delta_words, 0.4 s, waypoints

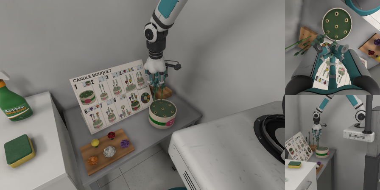R 75 384 583, 9 99 13, -98 11 -16, 12, tips 0 -15 146, 13 -4 145, 8 10 145, -8 12 146, -14 -6 146. Camera 628, 1 62 78, 100 -2 0

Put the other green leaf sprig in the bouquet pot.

R up 1 open 3t500499500i501500500m501502500r499500500l499500500
